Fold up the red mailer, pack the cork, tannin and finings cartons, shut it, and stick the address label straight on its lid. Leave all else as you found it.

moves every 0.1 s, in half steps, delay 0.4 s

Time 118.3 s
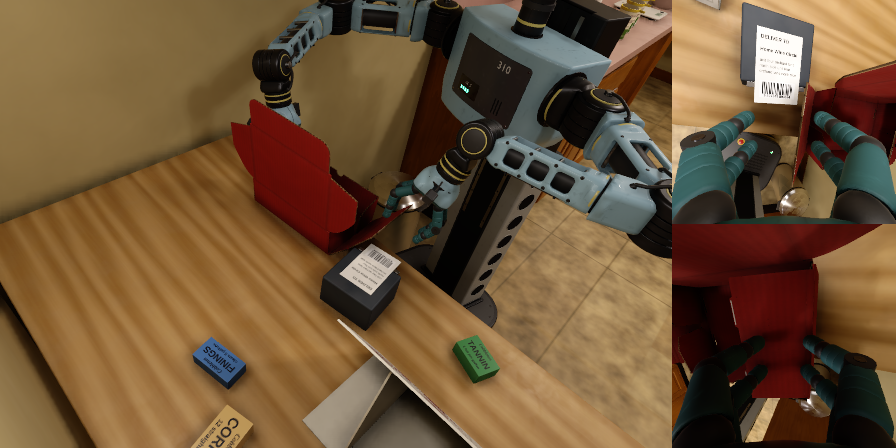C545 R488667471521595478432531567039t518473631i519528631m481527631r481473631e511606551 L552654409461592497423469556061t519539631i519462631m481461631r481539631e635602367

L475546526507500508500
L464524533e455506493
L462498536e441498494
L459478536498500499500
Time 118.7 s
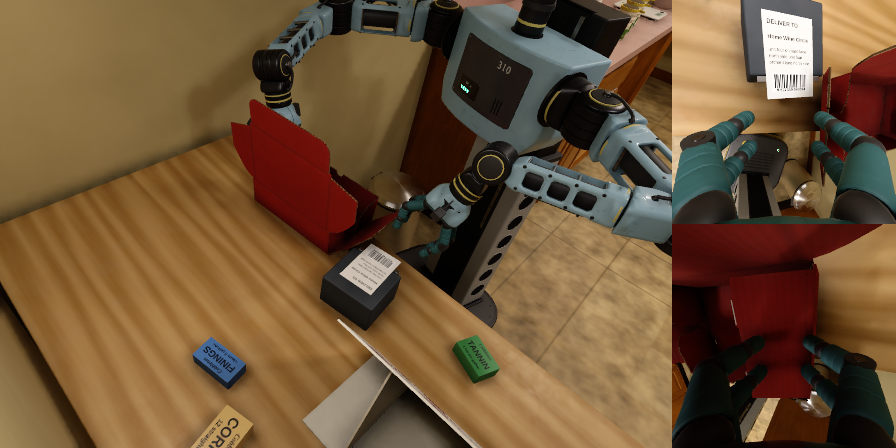C545 R489667471521595478432531567039t518473631i519528631m481527631r481473631e511606551 L557662407457590504431464563061t519539631i519461631m481461631r481539631e647605369

L456470537498500496500
L453468537497500495500
L449472536495500493500
L446478536494500495500
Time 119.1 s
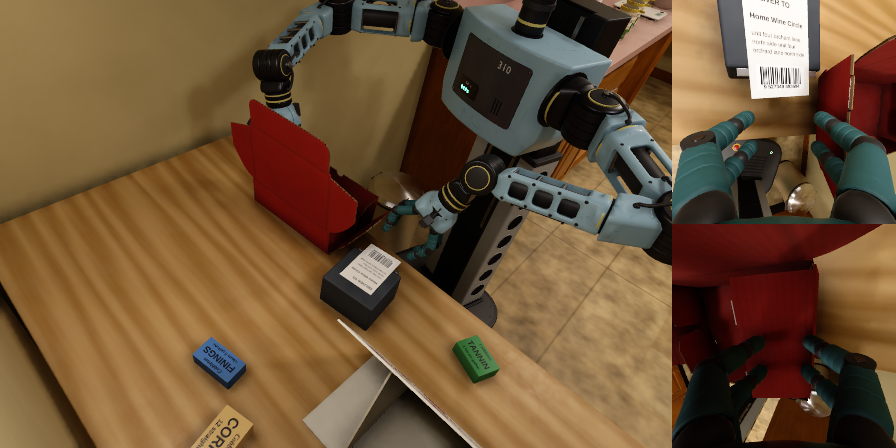C545 R489667471521595478432531567039t518473631i519528631m481527631r481473631e511606551 L551667413454588507432460562061t519539631i519461631m481461631r481539631e638606368

L445486538492500494500
L446492539492500491500r500500501
L447498542492500491500
L448506540490500490500
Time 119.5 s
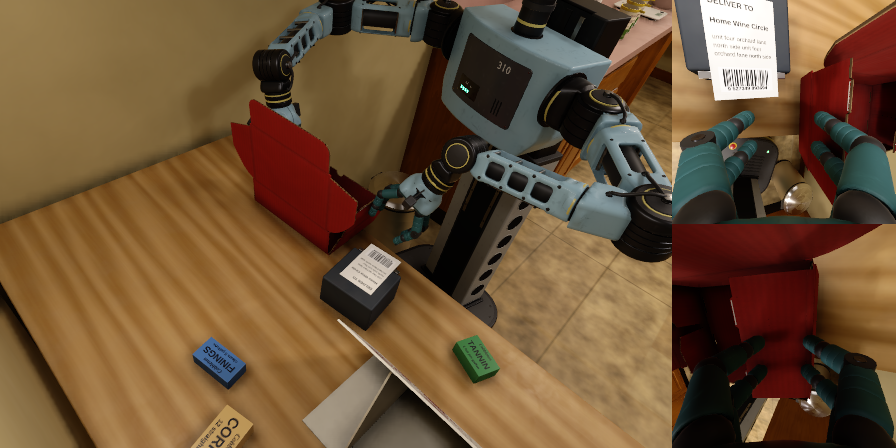C545 R489667471521595478432531567039t518473631i519528631m481527631r481473631e511606551 L544662418456590505431463562061t519539631i519461631m481461631r481539631e627605368

L449516542490500490500
L457520535490500490500
L471514523r500506500
Lr500508500e481494511
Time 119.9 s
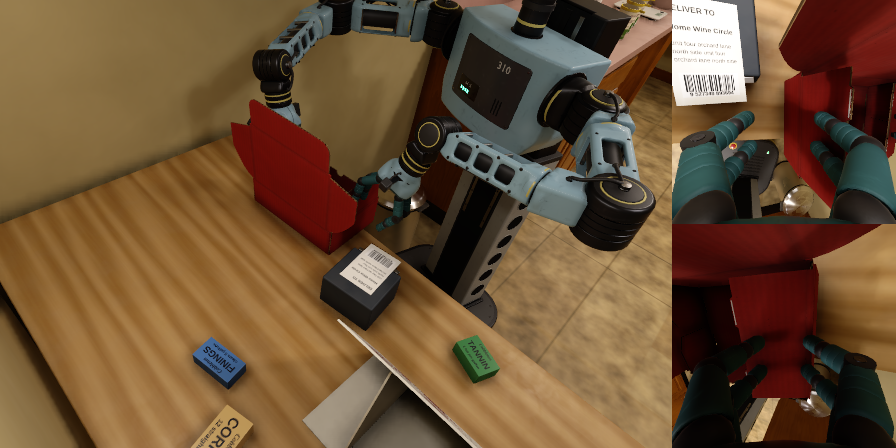C545 R489667471521595478432531567039t518473631i519528631m481527631r481473631e511606551 L535661424461592501429470564061t519539631i519461631m481461631r481538631e611604372

Rm500517502 Lr500509500
Lr500508500
Lr500508500
L500508497501498506500
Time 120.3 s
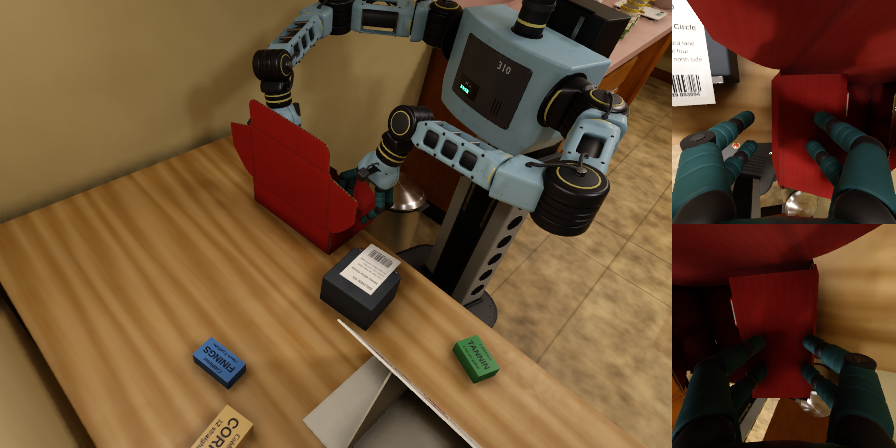C545 R488667471521595478432531567039t518473631i519528631m481527631r481473631e511606551 L528663430467594496428477565061t519539631i519461631m481461631r481534631e599605378

L503520490509498517500
L506532487513498526500
L499538489511496529500
L488536496501494524500
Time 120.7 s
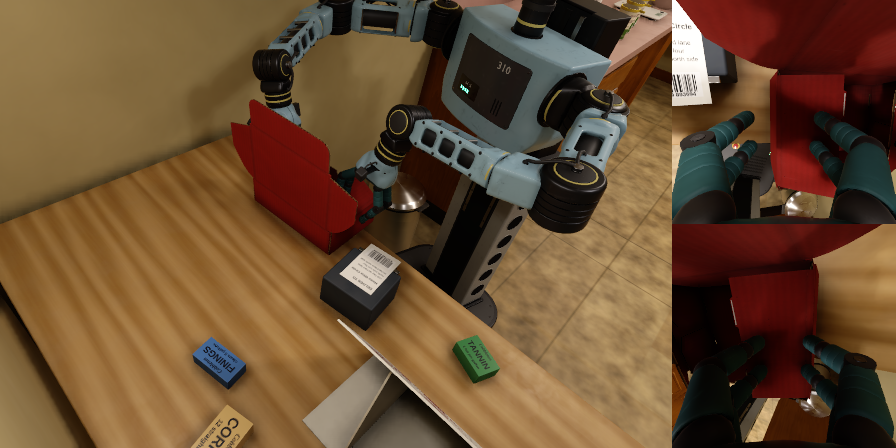C545 R489667471521595478432531567039t518473631i519528631m481527631r481473631e511606551 L528663430467594496428477565061t519539631i519461631m481461631r481538631e598604378

Rm500517502 L475532506486494514500r500498500
L469526511473492505500r500496500
L468520508463492499500r500495500
L476518501459492493500r500495500
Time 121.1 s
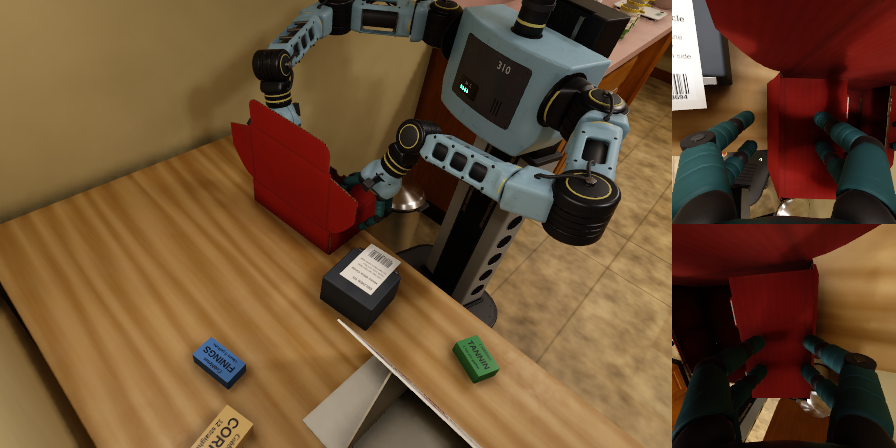C545 R489667471521595478432531567039t518473631i519528631m481527631r481473631e511606551 L528667429455589501431465563061t519539631i519461631m481461631r481545631e605607374

L482516494456494491500r500495500
L489516489456494488500r500495500
L494516485456496488500
L498514486461498487500r500495501
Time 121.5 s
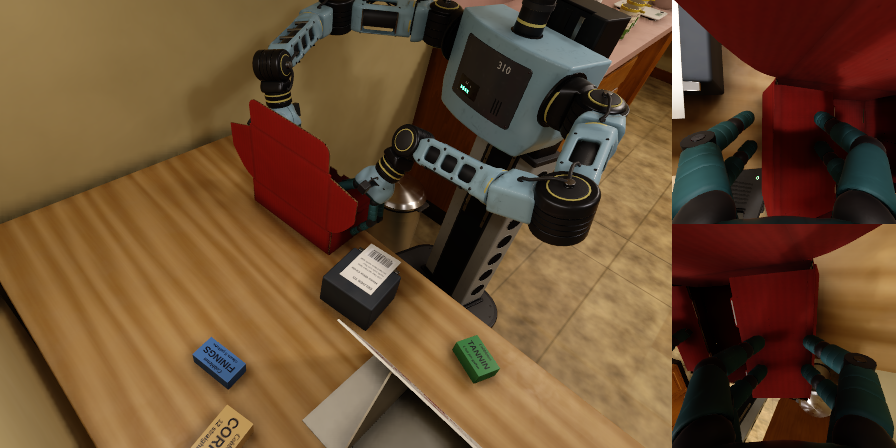C545 R489667471521595478432531567039t518473631i519528631m481527631r481473631e511606551 L523672429450586488430468564061t519539631i519461631m481461631r481543631e598610378

Lr500495501
Rr500501500 L499504494488498496500r500494501
hold
Rm500518503 Lr500494500
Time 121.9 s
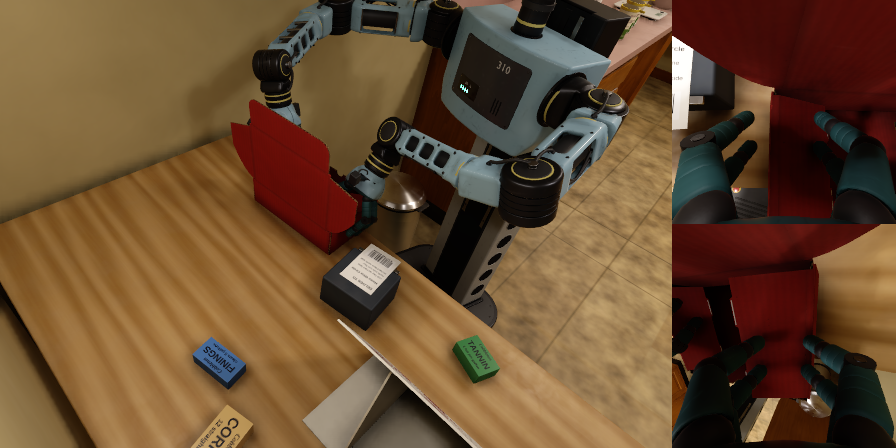C545 R488667471521595478432531567039t518473631i519528631m481527631r481472631e511606551 L521674427456583465426490567061t519539631i519461631m481461631r481541630e588610387

Lr500494500
Lr500494500
L500504497499500502500t500495500i500505500m500505500r500499500
L500510497498500503500r500501500
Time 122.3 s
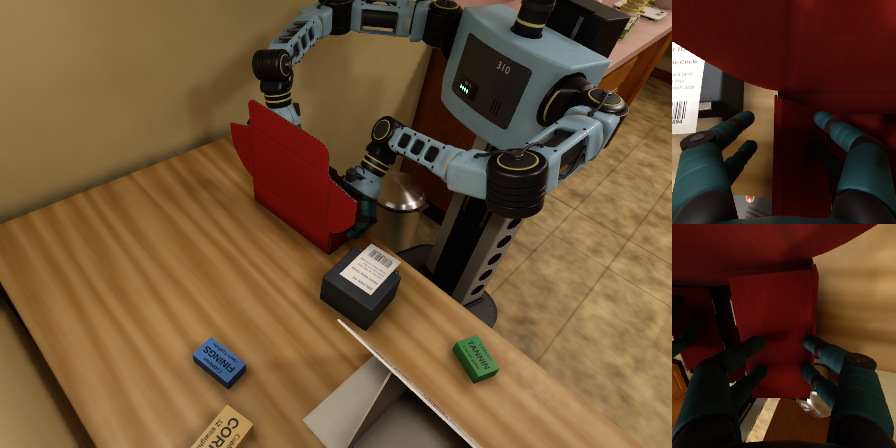C545 R488667471521595477432531567039t518473631i519528631m481527631r481473631e511606551 L521675426460580456426500567061t519539631i519461631m481461631r481540631e584609390

L498514499496500505500t500495500i500505500m500505500
L500516500495500503500t500495500i500505500m500505500
L499518502495500503500t500495500i500505500m500505500
Rm500519502 L500520500495500503500t500495500i500505500m500505500
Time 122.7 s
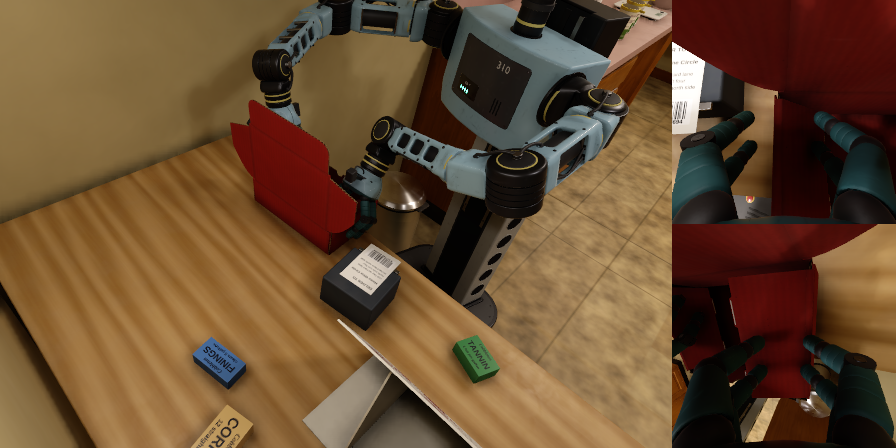C545 R488667471521595478432531567039t518473631i519528631m481527631r481473631e511606551 L521675426460580456426500567060t519538631i519462631m481462631r481540631e584609390

L500518500495500503500t500495500i500505500m500505500
L500516500t500495500i500505500m500505500
Rr500499500 L500512500t500495500i500505500m500505500
L501510498499500502500t500495500i500505500m500506500
